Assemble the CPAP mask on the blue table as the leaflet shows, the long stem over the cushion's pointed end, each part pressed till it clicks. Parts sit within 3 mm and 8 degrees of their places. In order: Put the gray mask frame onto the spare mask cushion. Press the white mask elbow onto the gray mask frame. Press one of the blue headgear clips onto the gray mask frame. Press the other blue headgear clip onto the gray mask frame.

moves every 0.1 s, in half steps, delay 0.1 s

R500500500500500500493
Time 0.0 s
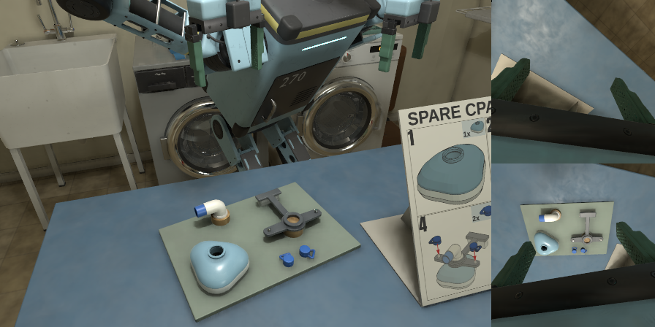C533 R491553400500600500581500559110e426519436 L580562432500600499581500559110e631521488

R507510493500520500500
R516528482500552500491
R522542474500576500500
R525546471500586500493e528460504
R525546471500592500500e537456504
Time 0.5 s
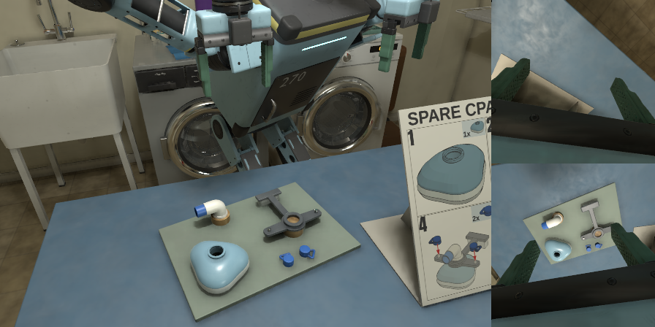C533 R495560396499600500598501521091e429515436 L580562432500600499581500559110e631521488

R527546473500594500493e541458500
R528546472499594499500e544462495
R527546470499594499493e536480480
R527546470499592499500e531494469
R527546470499592499494e530500465
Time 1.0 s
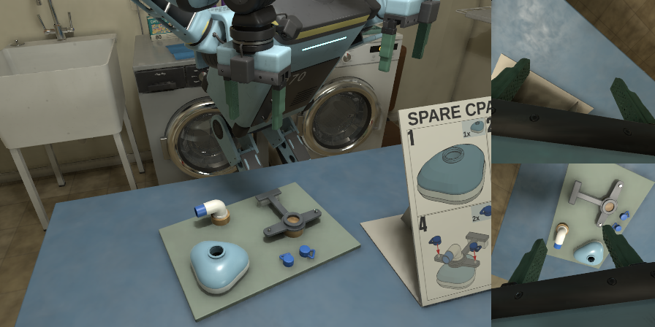C533 R502572389499600500579501439076e440505434 L580561432500600499581500559110e631521488

R525546471500592500500e529504463
R525546471501594499493e526512460
R525546471499594499500e529510463
R525548471499594499493e529512463
R527548473500594500500e531512463
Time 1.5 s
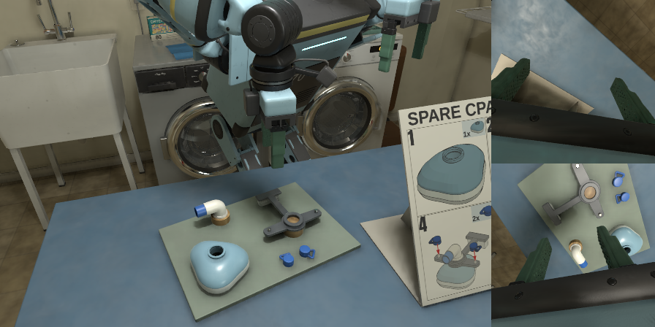C533 R509585381499600500505500400057e448506424 L580562432501600499581500559110e631521488

R525548474500594500500e529518463
R522550474500594500500e526520466
R519552477499592499500e523522466
R518550481500586500500e524518470
R515548484500578500500e521520473
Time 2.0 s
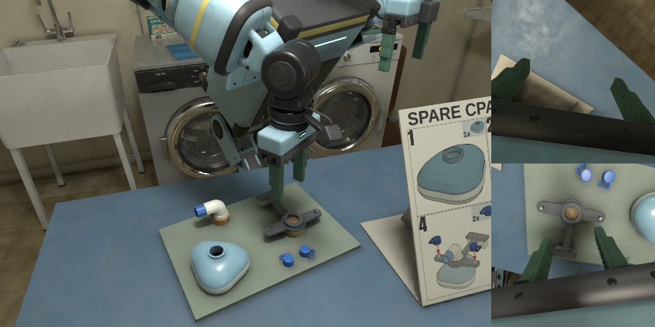C533 R515599374500600500428500431056e456511414 L580561432501600499581500559110e631521488

R510536491500556500500e511520479
R504514496499524499500
hold
hold
R500502500
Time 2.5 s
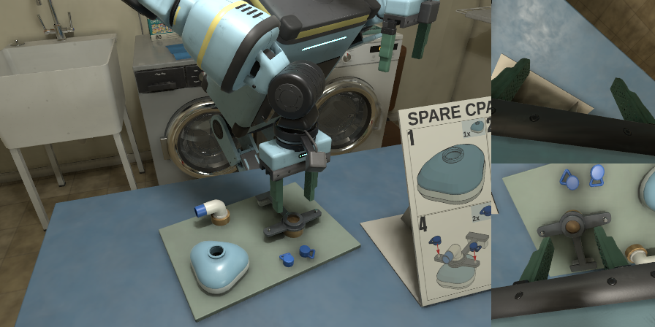C533 R517605373500600500409500458056e459514410 L580561432500600499581500559110e631521488

R500516500
R500532500501500501497
R500540500
R501540499
R500530500
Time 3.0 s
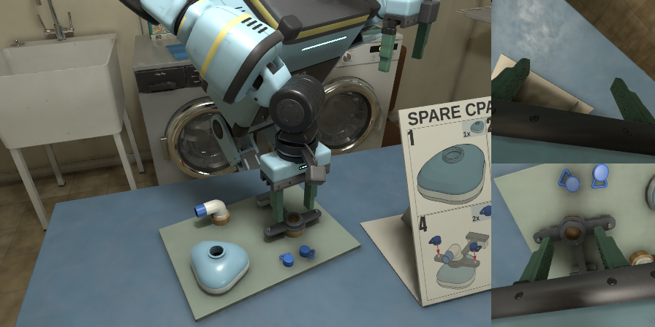C533 R517611373499600500409500458056e461516408 L580562432500600499581500559110e631521488

R500520500
R499510501499500499497
hold
R500498500500500500500
hold
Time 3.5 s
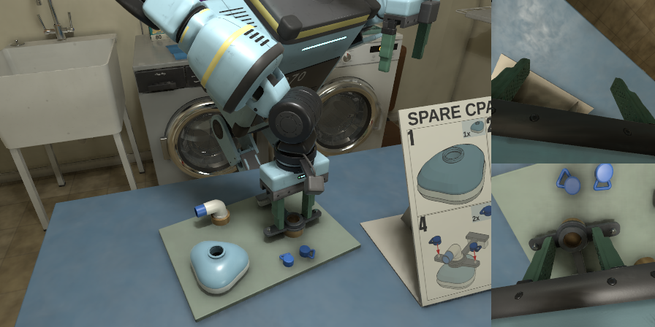C533 R517615373500600500409500457050e462518406 L580562432500600499581500559110e631521488

hold
hold
R500500500500500500460
R500500500500500500460
R500500500500500500460
R500500500500500500490
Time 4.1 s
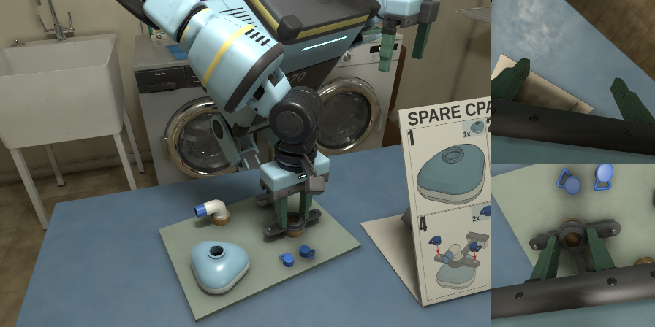C533 R517615373500600500410500457037e462518406 L580562432500600499581500559110e631521488

R500492500500500500490
R500478500500498500490
R497456500500494500500
R492432497500486500500
R471426486500480500500
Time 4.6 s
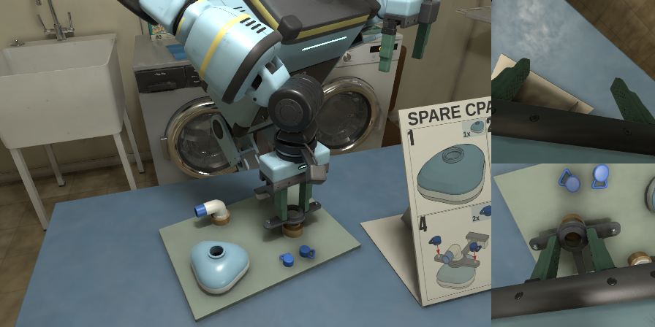C533 R517608372500600500411500455037e460516408 L580562432500600499581500559110e631521488

R439440469500476500500
R414462456500474500500
R402484449500472500500
R399498449501472501500
R399504449500474503500
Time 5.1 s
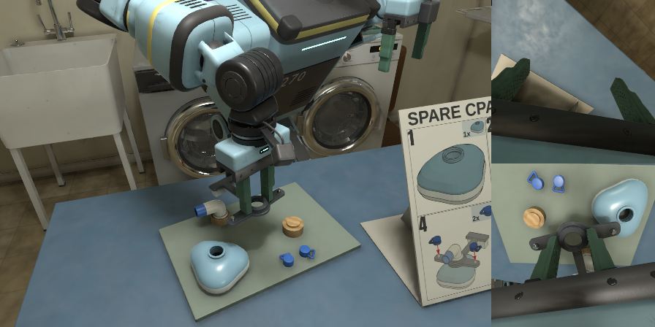C533 R497597363501600500424501435037e445520414 L580562432500600499581500559110e631521488

R410508455499478501500
R431512466499482501500
R456510478499488501500
hold
hold
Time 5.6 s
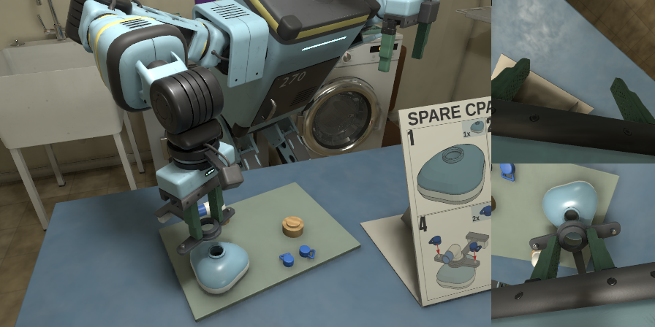C533 R479599353500600500436500423037e436529416 L580562432500600499581500559110e631521488

R500500500
hold
R506508495
R519522488500502500500
R522534485
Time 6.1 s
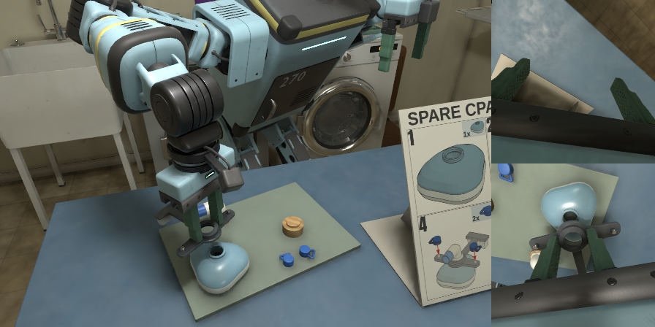C533 R480600353500600500436500423037e436529415 L580561432501600499581500559110e631521488

R513540491
R504534499
R501522501
R500510500
hold
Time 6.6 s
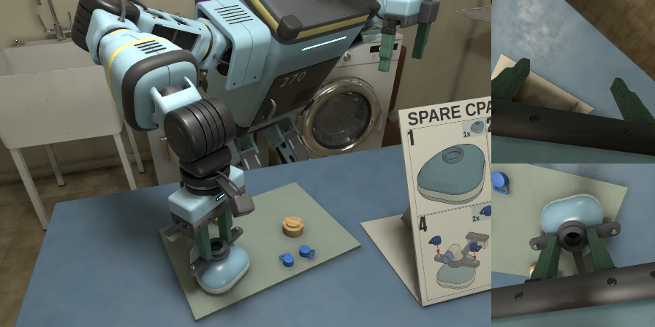C533 R482608351500600500435500424037e439531412 L580562432501600499581500559110e631521488

hold
R500500500
hold
R500506500
R500514500
R500520500
R500528500
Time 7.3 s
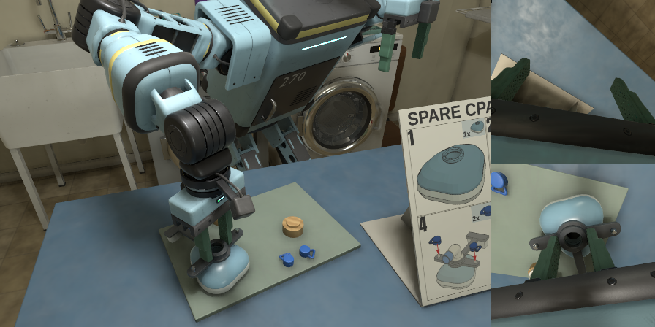C533 R482609351500600500435500424037e439531411 L580561432500600499581500559110e631521488

R499530501
R500530500
R500524500
R499512501
R500502500
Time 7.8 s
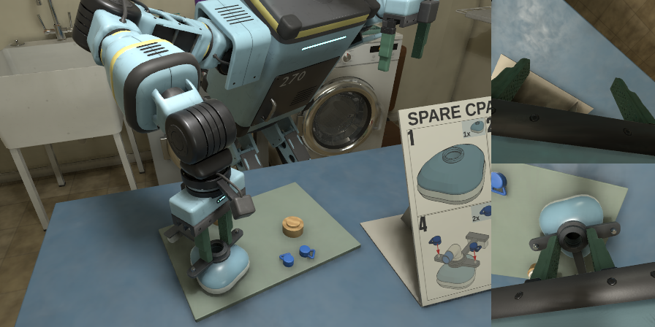C533 R482609351500600499435499424037e440531411 L580561432500600499581500559110e631521488

R500494500
R500492500
R500492500
hold
hold
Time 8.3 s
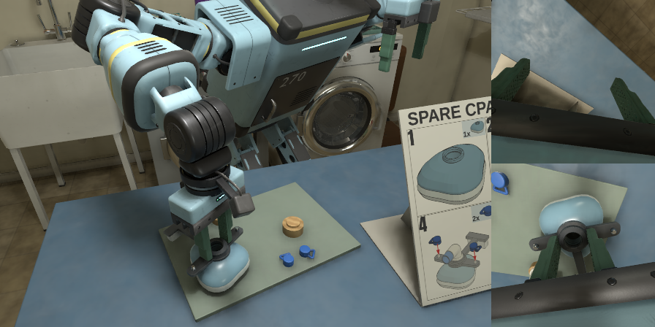C533 R482608351500600500435500424037e439531411 L580561432500600499580500559110e631521488

hold
R500504500
R500508500500500500513
hold
hold
hold
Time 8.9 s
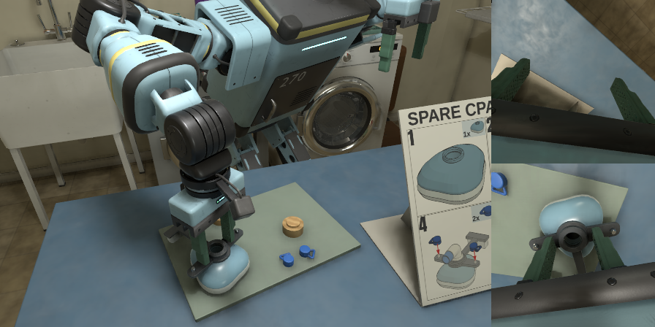C533 R482609351500600500435500424050e439531411 L580562432500600499581500559110e631521488

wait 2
R500484506500516500500
R499468514500536500500
R499470528501558501500
R500482541503576500497
R499492547501584499500
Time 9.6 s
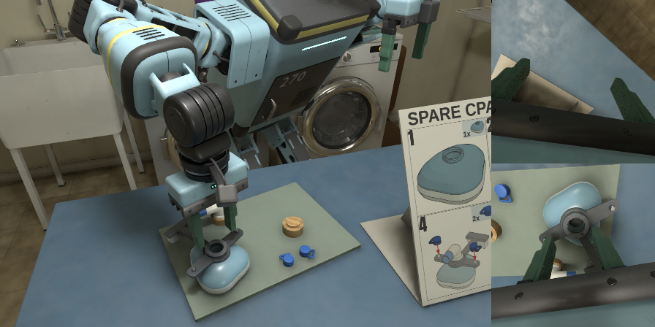C533 R482604355500600500414500448050e438528414 L580562432500600499581500559110e631521488

R499498547500586500500
R499500547501588501500
R499500547503586500496
R498500548503586500500
R498502548501586501500
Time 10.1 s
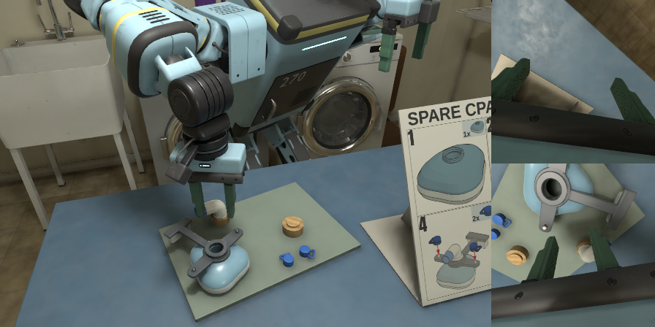C533 R482603368500600500403500525043e436519422 L580562432500600499581500559110e631521488

R499504547500588500500
R501504548501586499500
R499506544503580500500e517464525
R498510537501570501500e502484517
R500508521500542500500e492500510
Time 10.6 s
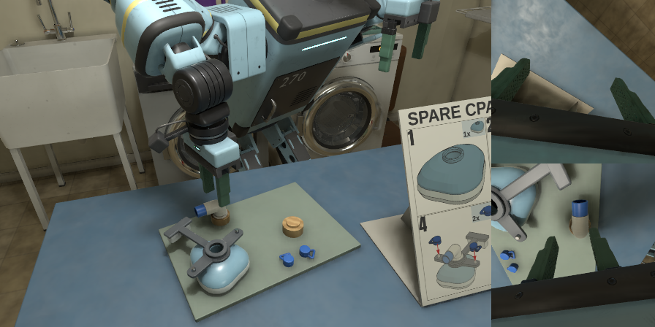C533 R481604380500600500448500586043e440508430 L580562432500600499581500559110e631521488

R500502508
hold
hold
R500518500
R499536501500498500496
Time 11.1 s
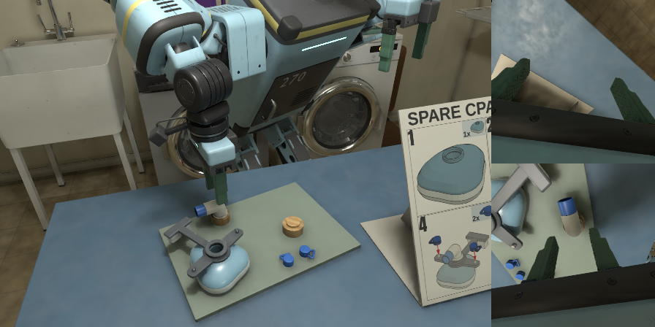C533 R481605382500600500459500591043e439507431 L580562432500600499581500559110e631521488

R499544501
R500542500500498500494
R500532500
R500520500
R500510500
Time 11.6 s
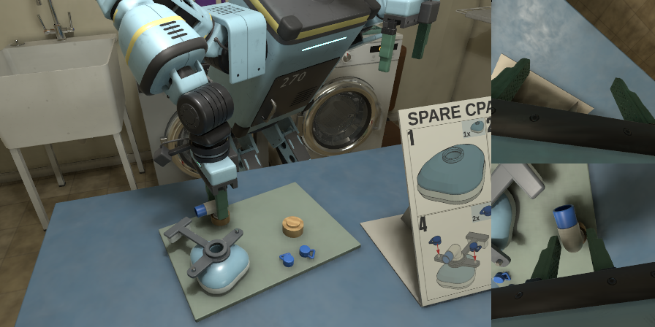C533 R481615382500600500458500591036e440511426 L580562432500600499581500559110e631521488

hold
hold
hold
R500498500500500500464
hold
R500500500
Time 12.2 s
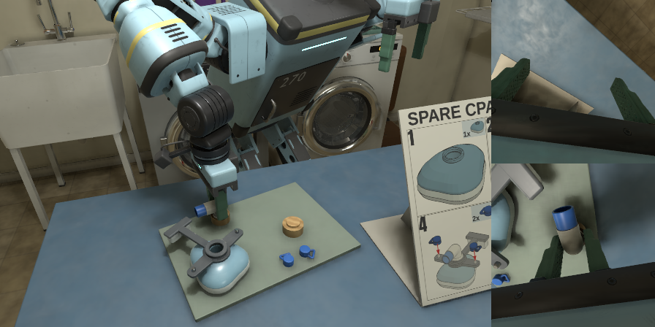C533 R481616382500600500458500591024e441511425 L580562432500600499581500559110e631521488

hold
R500494500
R500480500
R500466500500486500500
R500456500500460500500
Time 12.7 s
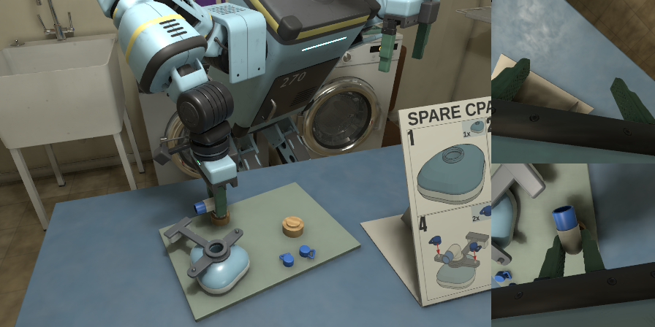C533 R481613382500600500457500590023e440510426 L580562432500600499581500559110e631521488

R500448494500438500500
R501444489500426500500
R501448477500420500500
R502458463500416500500
R502470449500416500500
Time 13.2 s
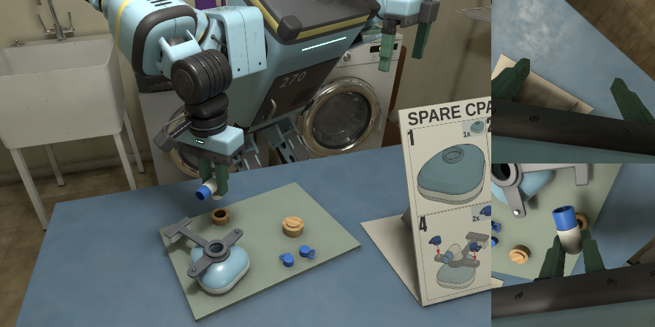C533 R482599379500600500412500548023e434513431 L580562432500600499581500559110e631521488

R501484442500416500500
R501494439497418500500
R503500438497418500500
R504502439499418499500
R503504438499416499500
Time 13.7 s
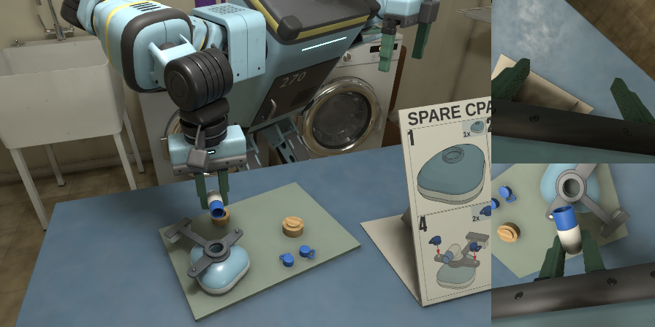C533 R482596363500600500404500473023e433524422 L580562432501600499581500559110e631521488

R503506441497422500500
R502510449499432501500
R503508465500452500500
R502504485499476499500
hold
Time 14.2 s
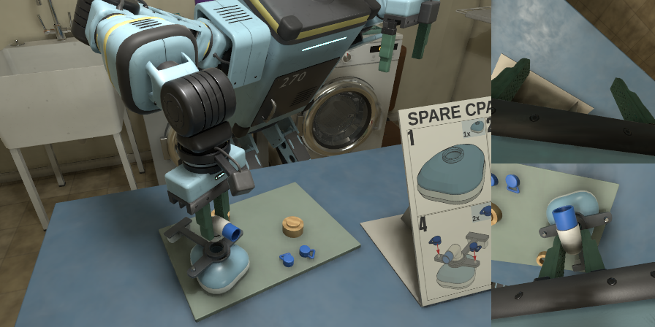C533 R483598351500600501434500425023e439529413 L580562432500600499581500559110e631521488

hold
R500500500
R500510500
R499526501
R499532501
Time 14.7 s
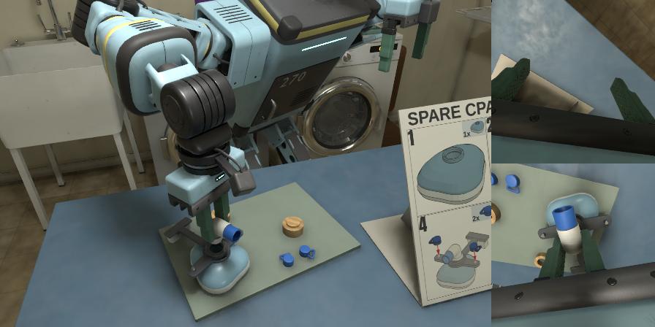C533 R483600351500600500435500424023e439529412 L580562432500600499581500559110e631521488

R500526500
R500516500
R500512500
R500510500
hold
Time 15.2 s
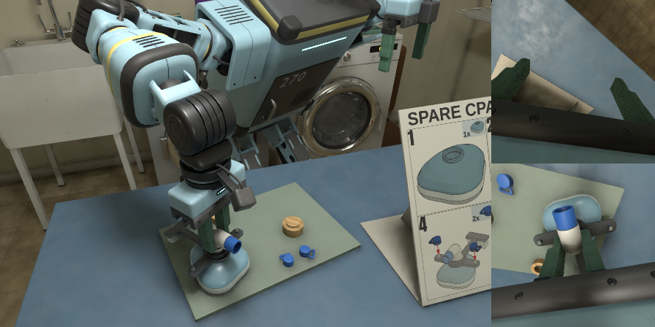C533 R483605351500600500435500424023e439531412 L580562432500600499581500559110e631521488

hold
hold
R500508500
R500516500
R500520500
R499526501
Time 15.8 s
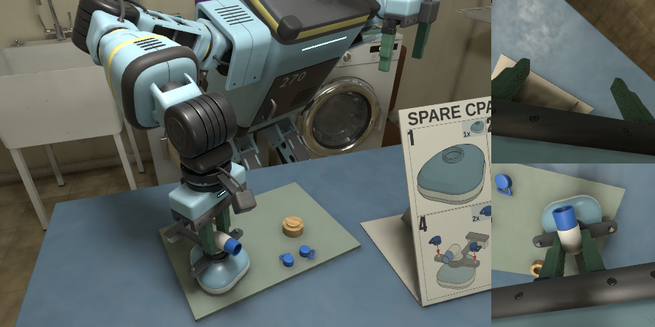C533 R483606351500600500435500424023e439532411 L580561432500600499581500559110e631521488

R499526501
R497524500
R497516500
R499508501
R499500501
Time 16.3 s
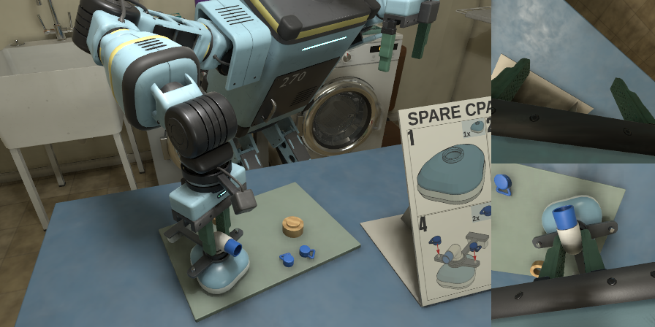C533 R483606351500600499435499424023e439532411 L580562432500600499581500559110e631521488

R500494500
R500494500
R500494500
hold
hold
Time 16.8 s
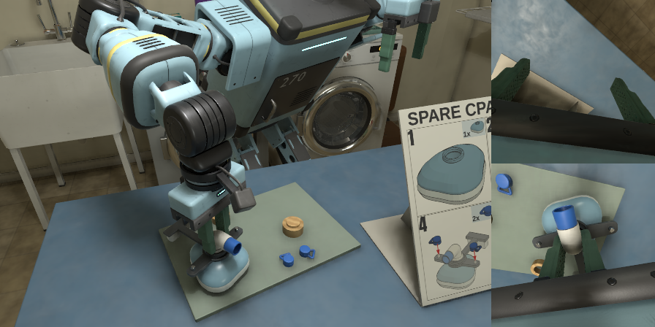C533 R483605351500600500435500424023e439532411 L580561432500600499581500559110e631521488

R500504500
R500508500500500500514
hold
R500502500
hold
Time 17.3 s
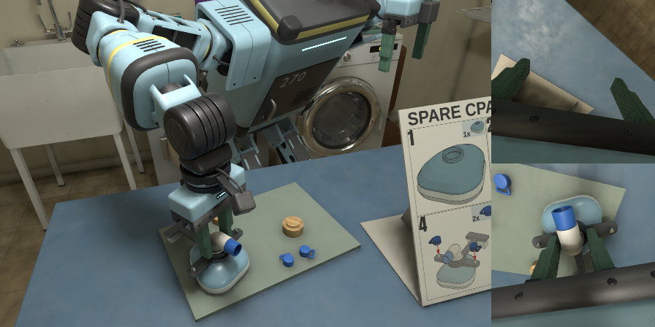C533 R483607351500600500435500424037e439532411 L580562432500600499581500559110e631521488

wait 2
R500472500
R506444500500496500500
R531428501500470500500
R561434504500442500500
R589464505500426500500
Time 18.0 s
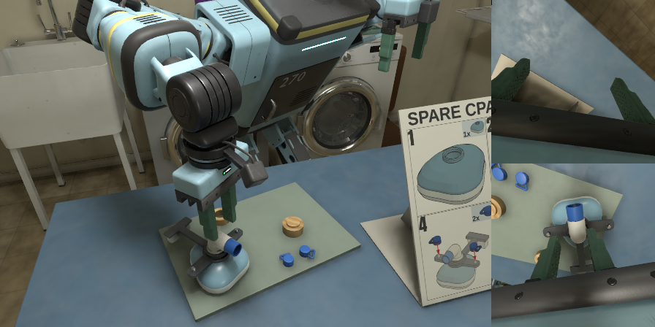C533 R487595351500600500447500415037e440528412 L580561432501600499581500559110e631521488

R604504508500422500500
R595546506500422500500
R573572503500426500500
R545576502499440499500
R525562501499456499500
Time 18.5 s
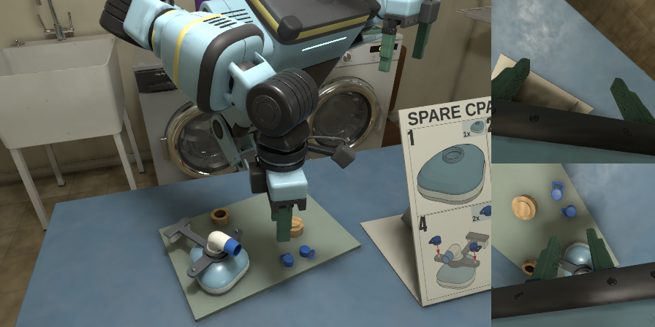C533 R510602353499600501515501401037e456526404 L580562432501600499581500559110e631521488

R510534502499478499500
hold
hold
R499500499501500499500
hold
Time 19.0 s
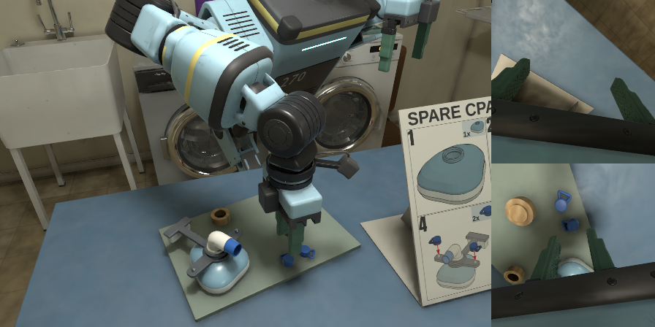C533 R512609353500600500529500404037e458529402 L580562432500600499581500559110e631521488

R500500500500500500500
hold
R500502500
R500518500
R500534500500500500497
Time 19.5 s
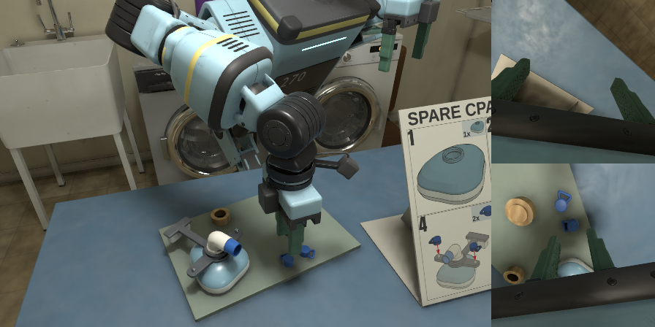C533 R512609353500600500529500404037e458529402 L580562432500600499581500559110e631521488

R500544500
R500542500500500500496
R500532500
R500522500
R500510500
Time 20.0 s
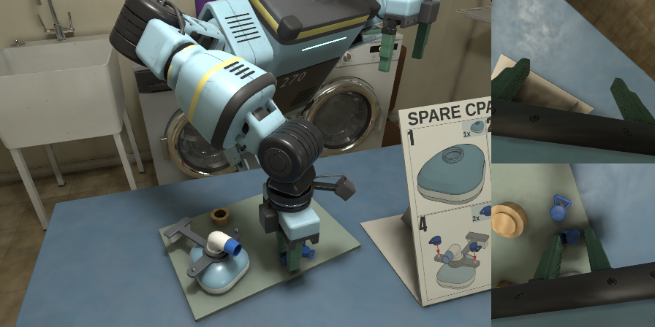C533 R512619353500600500529500404032e460532400 L580562432500600499581500559110e631521488

R500504500
hold
hold
hold
R500500500500500500469
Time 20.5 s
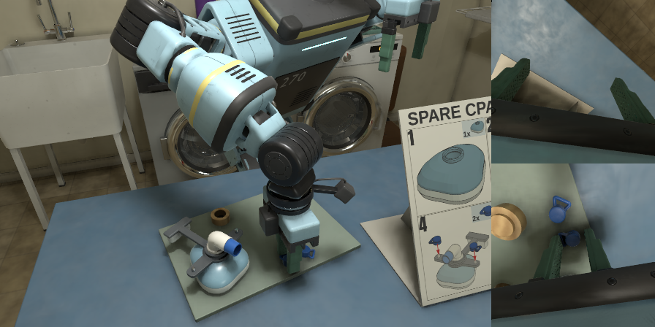C533 R512620353500600500529500404032e460533399 L580562432500600499581500559110e631521488

hold
hold
hold
R500496500
R500484500500506500500
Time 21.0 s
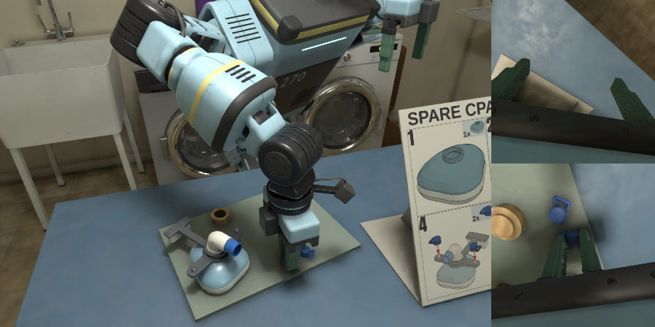C533 R512620353500600500529500404018e460533399 L580562432500600499581500559110e631521488

R500466500500516500500
R499442501500536500500
R493422504500554500500
R473416511500568500500
R448426520501576501500e449474539
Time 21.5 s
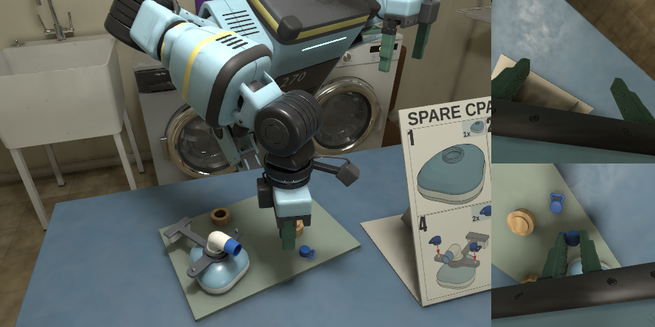C533 R511606353500600499498499400018e458527403 L580562432500600499581500559110e631521488

R425458528501578501500
R415490532501574501500
R428508528501558501500
R449512522501540501500
R473510511501520501500
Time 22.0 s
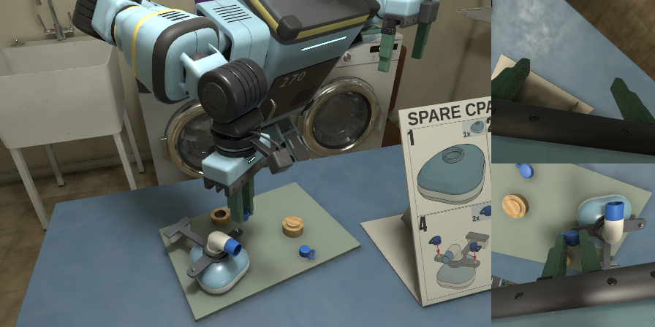C533 R492599360500600500439500421018e441525413 L580562432500600499581500559110e631521488

hold
R500500500500500500500
R501500499
R500502500
R501516499
R503530500
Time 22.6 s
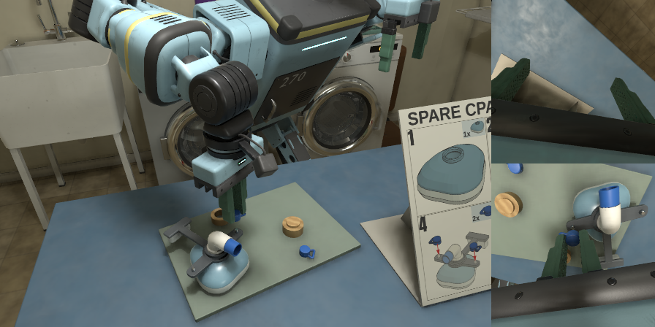C533 R490600361500600500435500424018e438527415 L580562432500600499581500559110e631521488

R501530499500498500500
R501522499
R500514500
R500510500
R500506500
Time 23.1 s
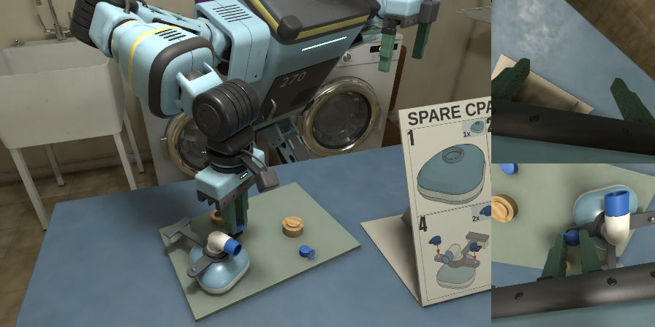C533 R491606361500600500436500423018e439529413 L580562432500600499581500559110e631521488

hold
hold
R500510497
R499516496
R497518497
R496518496
